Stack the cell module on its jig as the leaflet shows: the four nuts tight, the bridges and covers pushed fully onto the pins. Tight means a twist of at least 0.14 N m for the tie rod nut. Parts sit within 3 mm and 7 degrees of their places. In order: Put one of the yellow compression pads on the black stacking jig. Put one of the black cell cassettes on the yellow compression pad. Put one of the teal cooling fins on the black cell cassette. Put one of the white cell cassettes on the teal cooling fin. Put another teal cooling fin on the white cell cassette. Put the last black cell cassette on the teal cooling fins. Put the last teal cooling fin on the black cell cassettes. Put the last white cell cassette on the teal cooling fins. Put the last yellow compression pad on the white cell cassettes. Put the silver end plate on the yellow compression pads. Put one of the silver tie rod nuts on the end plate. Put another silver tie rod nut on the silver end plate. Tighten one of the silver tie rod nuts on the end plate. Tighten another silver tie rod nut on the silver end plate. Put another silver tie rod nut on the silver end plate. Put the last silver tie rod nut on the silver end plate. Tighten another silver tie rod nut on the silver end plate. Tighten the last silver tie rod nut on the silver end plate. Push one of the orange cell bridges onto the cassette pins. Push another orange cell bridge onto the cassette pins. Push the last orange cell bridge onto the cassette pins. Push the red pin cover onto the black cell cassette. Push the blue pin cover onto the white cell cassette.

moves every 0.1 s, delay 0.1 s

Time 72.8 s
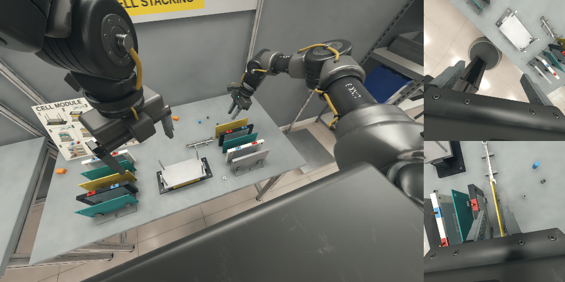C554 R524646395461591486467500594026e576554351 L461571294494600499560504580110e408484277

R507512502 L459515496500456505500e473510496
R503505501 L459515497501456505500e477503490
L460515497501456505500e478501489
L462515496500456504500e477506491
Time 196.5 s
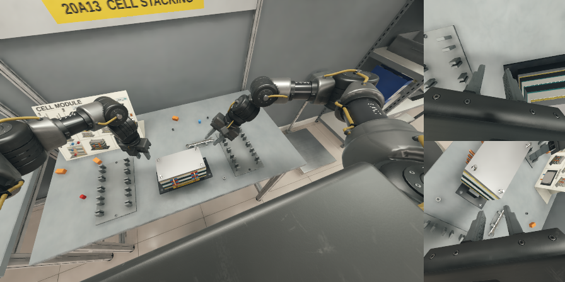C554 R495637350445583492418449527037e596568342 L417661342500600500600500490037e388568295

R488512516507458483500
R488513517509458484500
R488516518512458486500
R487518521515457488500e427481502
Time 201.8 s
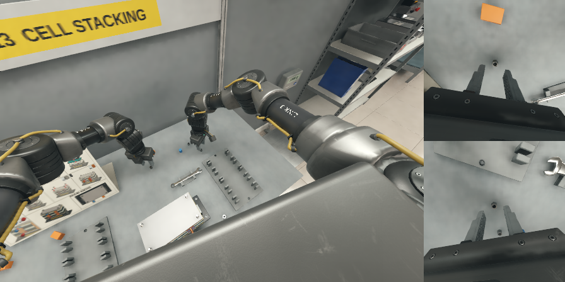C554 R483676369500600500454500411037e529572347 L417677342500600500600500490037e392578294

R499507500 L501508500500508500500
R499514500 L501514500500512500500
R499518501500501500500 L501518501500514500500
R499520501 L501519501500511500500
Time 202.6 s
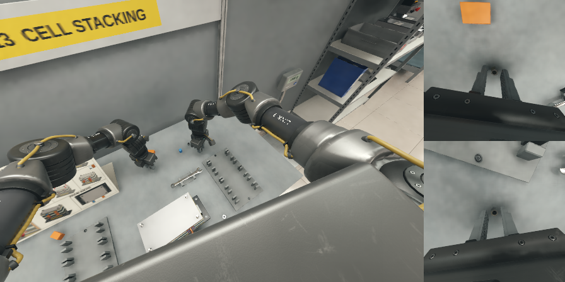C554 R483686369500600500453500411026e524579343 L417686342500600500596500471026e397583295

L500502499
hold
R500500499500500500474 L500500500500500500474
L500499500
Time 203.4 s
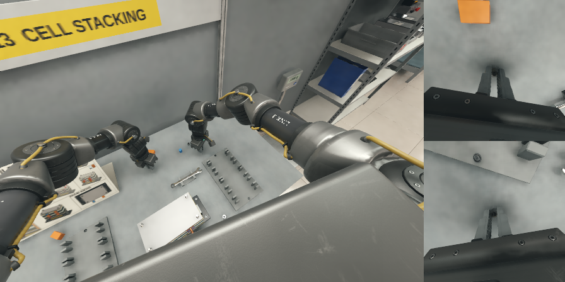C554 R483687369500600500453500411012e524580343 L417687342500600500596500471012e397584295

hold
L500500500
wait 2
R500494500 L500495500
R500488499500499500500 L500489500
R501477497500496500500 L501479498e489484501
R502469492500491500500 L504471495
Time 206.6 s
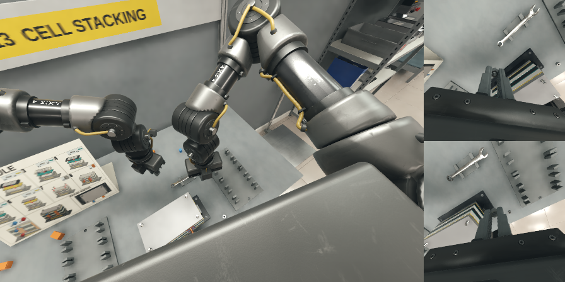C554 R491637307501600500596499527012e521531344 L444637312500600499591499459012e391542298

R500498495 L500498494 B455498554
R499497491 L499497491 B448497562
B449497561
B456498552
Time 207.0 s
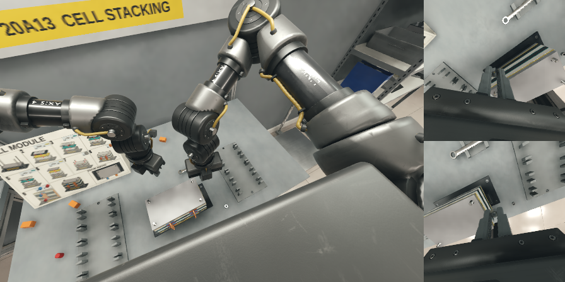C555 R491638306501600499596499527012e522531343 L444638311500600499591499458012e391542297

R502501504 B471499533
B487499514
R502503510 L502503510
hold
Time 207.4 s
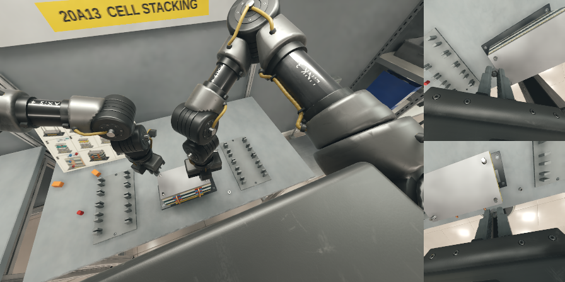C554 R491637308501600501596499527012e520531347 L443637313500600500591500458012e390542300

hold
hold
hold
hold
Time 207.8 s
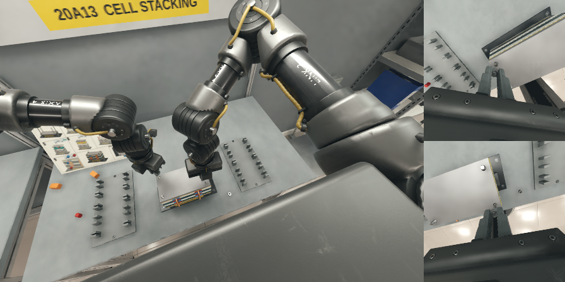C554 R491637307501600500596499527012e522531344 L444637312500600499591499459012e391542298

hold
hold
hold
hold
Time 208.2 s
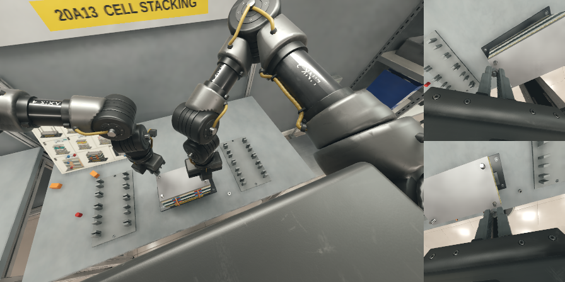C554 R491637306501600500596499527012e521531344 L443637312500600499591499459012e391542297

R500500498 L500500498 B500500500
R501503499 L501502499
R501506501 L501506501
R501509501 L501509501
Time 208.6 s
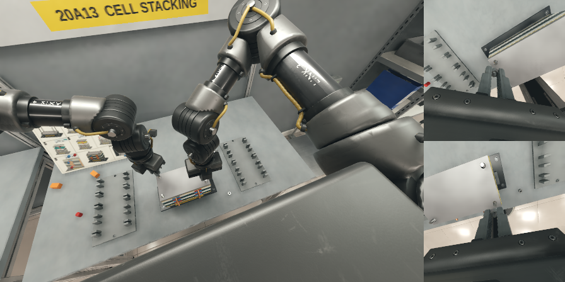C554 R491638307501600500596499527012e521531345 L443638312500600500591500459012e391542299

R500510500 L500510501
R500509499 L501510499
R500507499 L501507499
R501504500501500501500 L501504500
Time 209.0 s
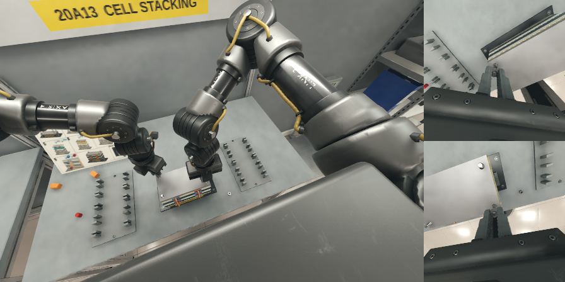C554 R491641307501600500596499527012e521535345 L444641312500600499591499459012e391545298

R501502500 L500502501
hold
hold
hold
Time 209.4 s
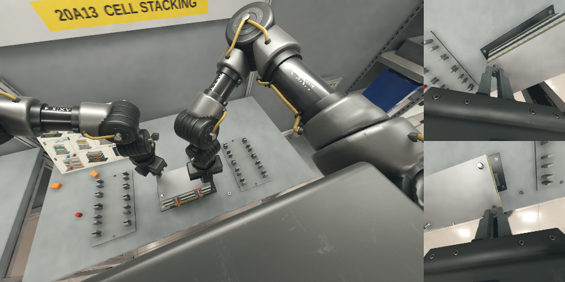C554 R491642307500600501596500527012e521536345 L444643312500600499591500458012e391546299

hold
R500501500 L501501499
R500503500499500500500 L501502499501500500500
R500505500 L501504500
R500505500 L500505500
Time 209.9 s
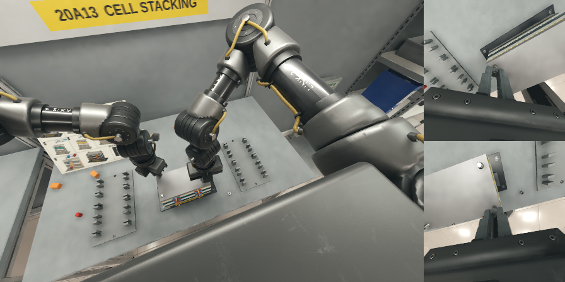C554 R491643307500600500596500527012e521537346 L444643312500600500591500458012e391547299

R500505500 L500505500
R500505499 L500505500
R500505499 L499505500
R500505500 L499506499
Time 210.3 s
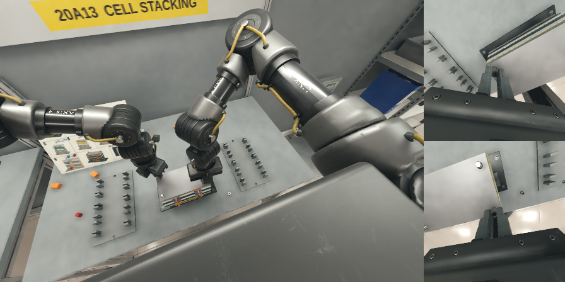C554 R491645307500600500596500527012e521539346 L444645312501600500591500459012e391548299

R500505500 L500505499
R500504500 L500504499
L499502499
hold
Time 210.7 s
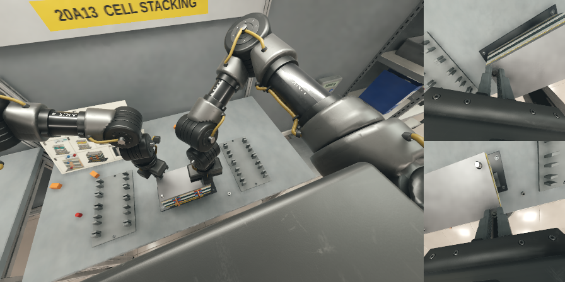C554 R491647307500600500596500527012e520540346 L444647312501600501591500459012e391550299

hold
R500501499500522500500 L499501499500523500500
R500501499500545500500 L499501499500545500500e502492501
R500501499500558500500 L499501499500558501500
R500501499499560500500e502501501 L499501499500559501500
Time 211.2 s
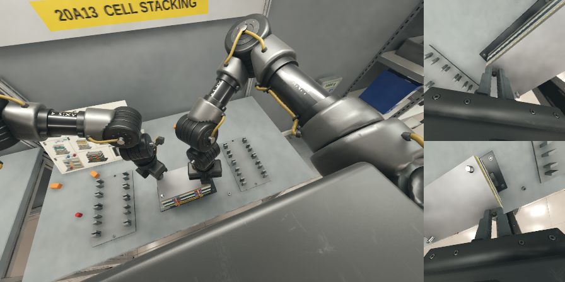C554 R491647307500600500600500500012e521541346 L444647312501600501576499435012e392549299

R500501499499560500500 L499501499500560501500
R501501499500560500500 L499501499500560501500
R501501499500559499500 L499501499501560501500e505490502
R501501499499560499500 L499501499501560501500
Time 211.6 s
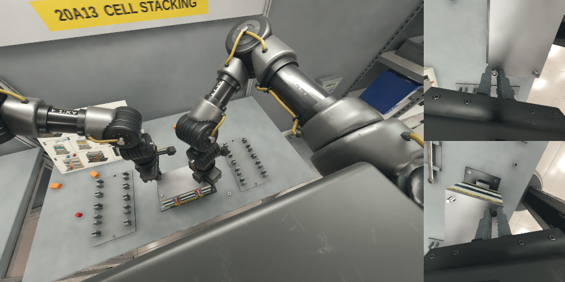C554 R491647307499600500569501428012e521542346 L444647312501600500507500400012e393545300

R501501499499560500500 L499501499501560501500
R501501498500560500500e501504501 L499501499500560501500e506490502
R502501498500560499500 L499501499500559501500
R502501498499560499500 L499501499501559501500
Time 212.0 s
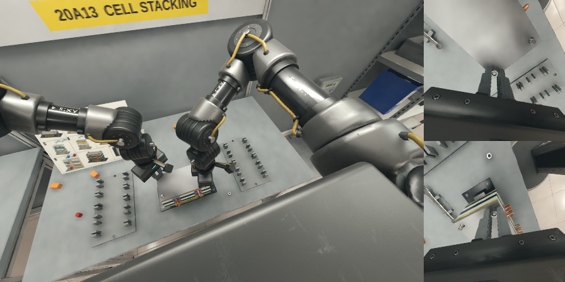C554 R491647307499600500496500400012e522543347 L444647312501600500432501426012e395542300

R502501498499560499500e501503501 L499501499501560501500e508490502
R501501497499560499500 L499501499501560501500
R501501497499560499500 L499501499500560501500e502500501
R501501497499560500500 L499501499500560501500
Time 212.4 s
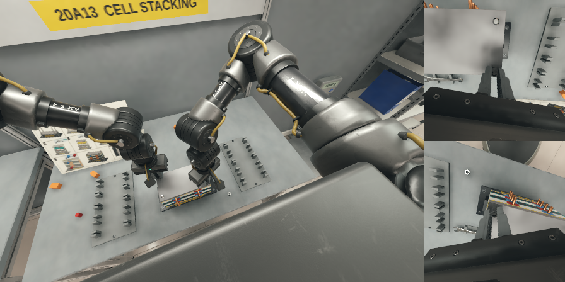C554 R491647307499600500425500434012e523544347 L444647312501600500400501497012e398538301

R501501497499560500500 L499501499500560500500
R501501497499560500500e500504500 L499501499501560500500e498502499
R500501496499559500500 L499501499501559501500
R500501496499560500500 L499501499501560501500
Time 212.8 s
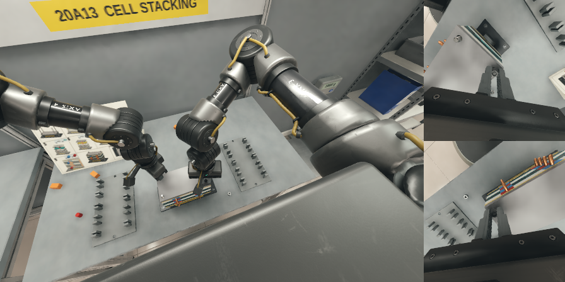C554 R491647307499600501400499508012e523546347 L444647312501600500429500570012e398538301

R500501496499561500500 L499501499500561501500e499501500
R500501497499561500500 L499501499500560501500
R499501497499559500500e502503501 L499501499500559500500
R499501497499559500500 L499501499500560500500e502498501
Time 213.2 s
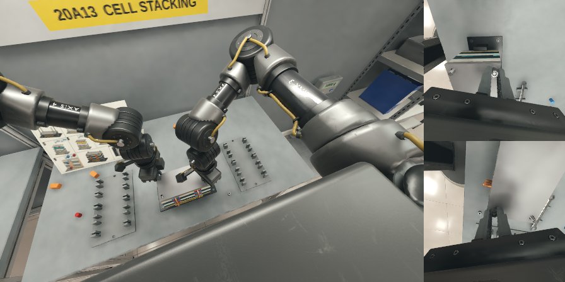C554 R491647307500600501437499578012e524546347 L444647312501600500502500600012e398538301

R499501497499560500500 L499501499500560501500e498505500
R499501497499556500514 L499501499501556500515
R499501498499538500508 L499501499501538500508
R499501498499517501500 L499501499500516500500
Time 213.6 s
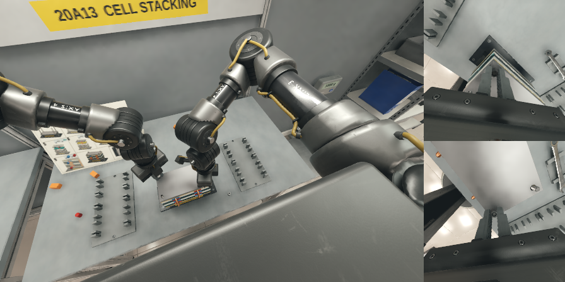C554 R491647307500600501511499599012e524547348 L444647312501600500573499569012e397538301

hold
hold
hold
hold
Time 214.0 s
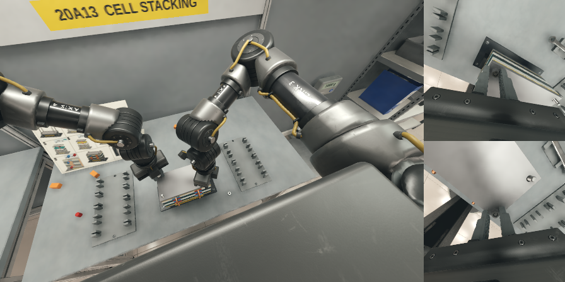C554 R491647307499600500526500597020e525548348 L444647312501600500581499558020e398538301

R499500500
R499500500500496500500 L500500500500497500500
R499500500500477500500 L500500500500478500500
R500500500500457500500e496497498 L500500500500457500500
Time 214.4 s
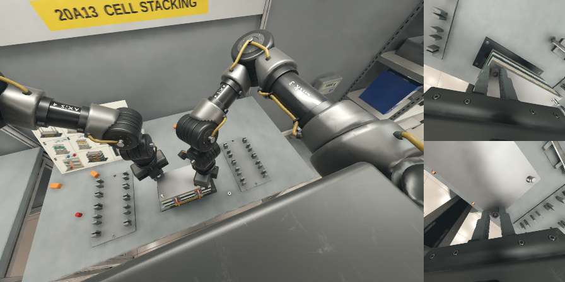C554 R491647307499600500524501597020e525548348 L444647312501600500581499559020e398538301

R500500500500445500500 L500500500500444500500
R500500500500441500500 L500500499500441500500
R500500499500440500500e497495499 L500500499500440500500
R500500499500441500500 L500500500500441499500
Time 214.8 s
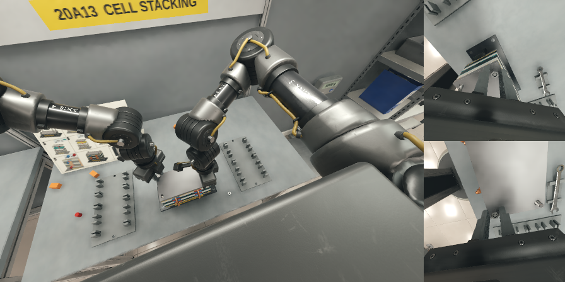C554 R491647307500600499459500591020e524547348 L444647312500600500527500596020e396541300

R500500500500441500500 L500500500500441499500
R500500500500441501500 L500500500500441500500e497508499
R500500500500441501500 L501500500499441500500
R500500500500441501500e497496498 L501500500500441500500
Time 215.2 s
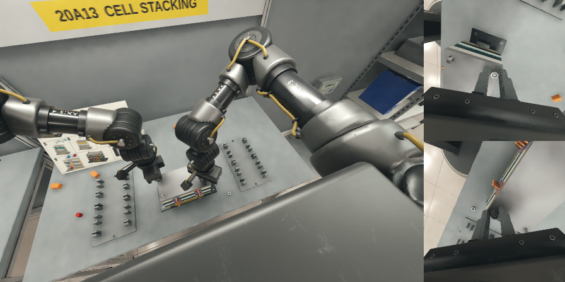C554 R491648307500600500406500534020e524547348 L444648312501600500449500586020e394546300

R500500500500440500500 L501500500500440500500
R500499500500440500500 L499500499500441500500
R500499499500440500500 L499500500500440499500e495508498
R500500500500441501500 L500500500500440499500
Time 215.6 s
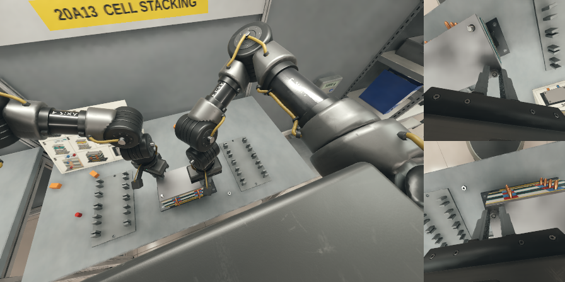C554 R491647307500600500411500455020e523544347 L444647312500600500403500524020e392549299

R500500500500441501500e497496498 L501500500500441500500
R501501500500441500500 L500500500499441500500
R500500500500440500500 L500500500499440500500
R500500500500441500500 L500500499500441500500e500499500
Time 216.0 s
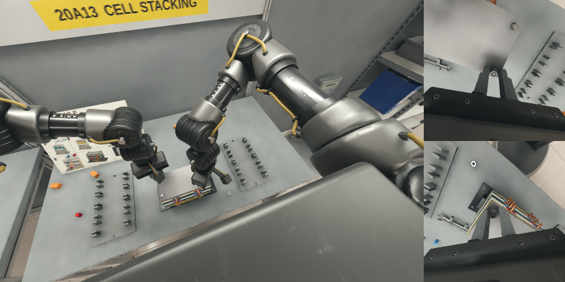C554 R491647306500600500470500404020e522543347 L444647312501600501416501446020e391552298

R500499500500440501500 L500500499500440500500e503494502
R500500500500441501500 L500500500500441500500
R501500500500441500500e498496499 L501500500499441499500
R500500500500441500500 L500499500500442499500e500499500
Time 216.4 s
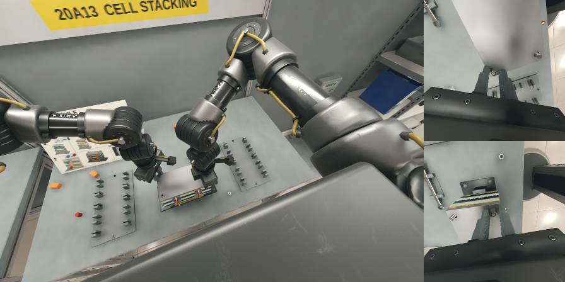C554 R491647307499600500549500413020e522542347 L444647312500600501481501402020e391552299

R500500500500441500500 L499500500500441500500e503494502
R500500499500441500500 L499500500500441500500
R500499499500441500500 L501500500499441499500
R500499500500444500500e497495499 L501500500499444499500e498507499
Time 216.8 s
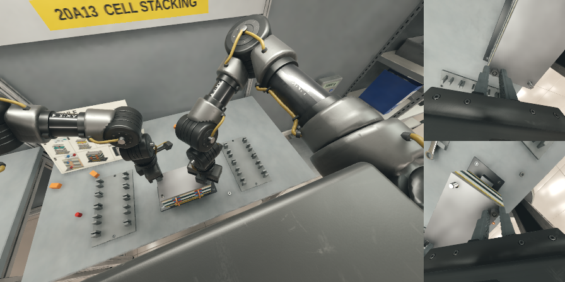C554 R491647307500600500597500474020e521541346 L444647312500600501557500418020e391552299

R500500500500464500500 L500501499500463500500
R500500500500484500500
L500500499500497500500
R500500500500500500480 L500499500500500500480
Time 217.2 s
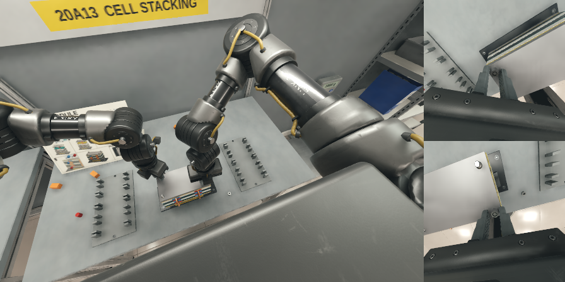C554 R491647307500600500596500527020e520541346 L444648312500600501591500458020e390554298

hold
hold
hold
hold
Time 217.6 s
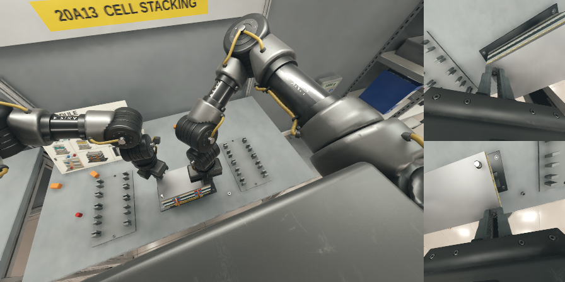C554 R491647307500600500596500527012e520541346 L444647312500600501591500459012e390554298

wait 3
L499500501
hold
hold
R499500500500523500500 L499500501500522500500
R499500500500545500500 L499500501500545500500
R499500500500558500500e502502501 L499500501500558500500e504490502
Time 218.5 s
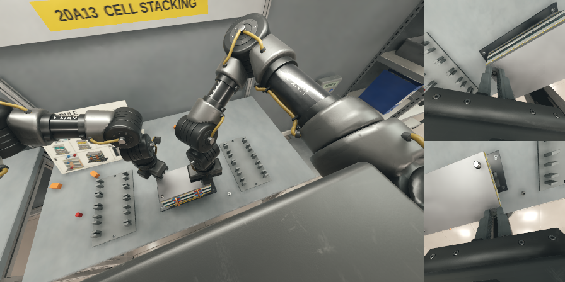C554 R491647307500600500598500518012e520541346 L444647312501600500587500451012e390554298

R499500500500559500500 L500500501500560501500
R500500500500559500500 L500500500501559501500
R500500500500560500500 L500500500501560500500
R500500500500559500500e500502500 L500500500501559500500e504489501
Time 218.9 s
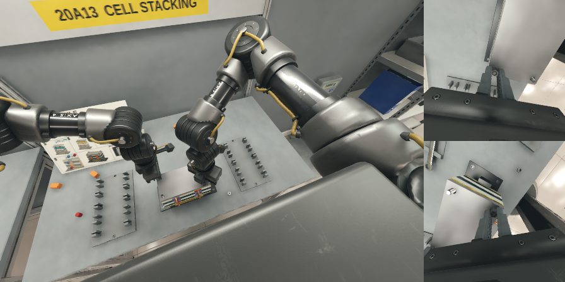C554 R491647307500600500582500443012e521542346 L444647312501600500526500403012e391551299

R501500499500558500500 L500500499501559501500
R501500499500559500500 L500500499501559501500
R501500499500560500500 L500500499500560500500
R501500498500560500500e500502500 L500500498500559500500
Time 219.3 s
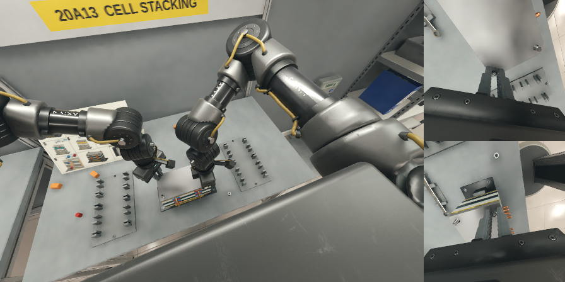C554 R491648307500600500516500401012e522543347 L444648312501600500448501414012e393547299

R501500498500559499500 L500500498500559501500
R501500498500559499500 L499500498501559501500e506489502
R501500497499559500500 L499500498501559500500
R501500497499559500500 L499500498500560500500
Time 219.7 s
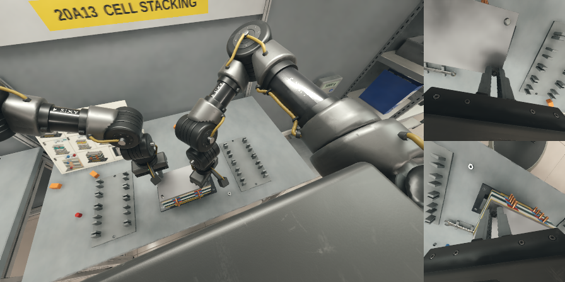C554 R491647307500600500440500420012e522544347 L444647312501600500403501478012e395544300

R501500497499558500500e501504500 L498500498500559501500
R500500496499558499500 L498500498500559501500
R500500496499559499500 L498500498501559501500e508488502
R500500496499560500500 L497500498501559501500
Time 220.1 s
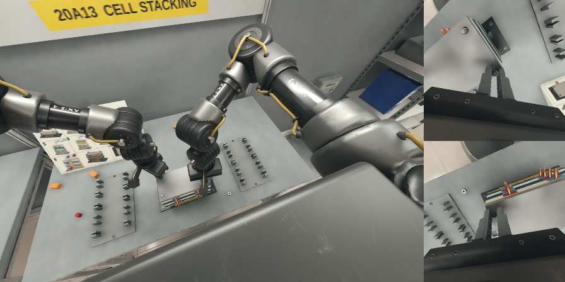C554 R491647307499600500401499488012e523545347 L444647312501600500417501555012e396540300

R499500496499559500500 L497500498500559501500e500500500
R499500496499559500500 L497500498500559501500
R498500496499558500500e500502500 L497500499500559501500
R498500496499559500500e500501500 L497500499501559501500e499500500
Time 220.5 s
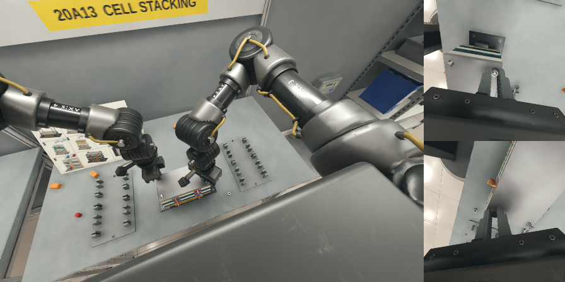C554 R491647307500600500423500564012e523547347 L444647312501600500482500598012e397539300

R498500497499560500500 L497500499501559501500
R498500497499559500500 L497500500501559501500
R497500497499556500514 L497500500500556501515
R497500498499537500508 L497500500500537501508
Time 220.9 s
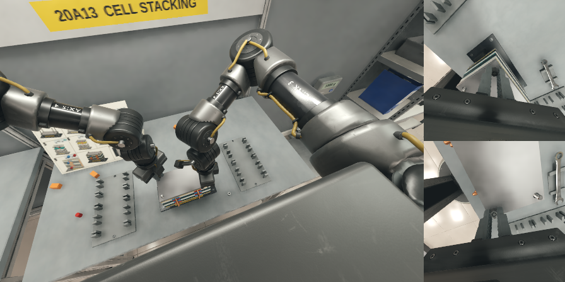C554 R491648307500600500493500600012e524548348 L444648312501600500558499581012e398538301

hold
R499500499500503500500 L498500500501503500500
hold
L501500500500500500500
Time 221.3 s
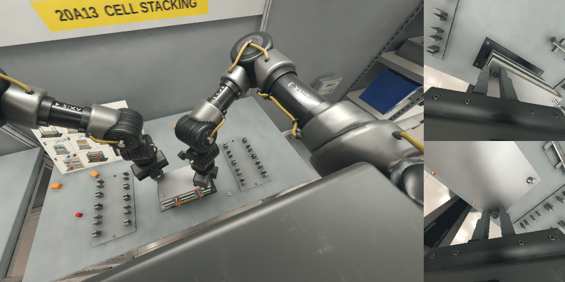C554 R491648307500600500525500597020e525549348 L444648312501600500582499558020e399537301

R501500500500496500500 L501500500500496500500
R500500500500477500500e498497500 L501500500500478500500
R500500500500457500500 L500500500500457500500
R499500500500444501500 L500500500500444499500
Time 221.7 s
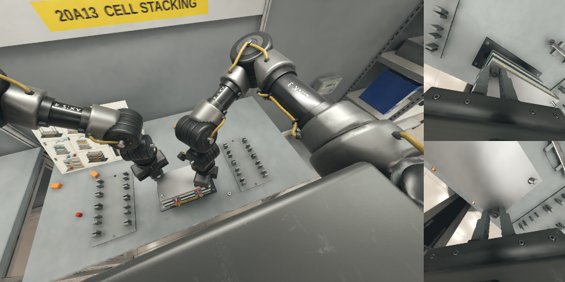C554 R491648306500600500515500599020e524550348 L444648312500600501575499566020e398538301

R500501500500441501500e498497499 L499501499500441499500
R500499500500441500500 L500499500500441500500
R501499500500441500500 L500499499499441500500
R500499500500441500500 L501499500499440499500e495507498
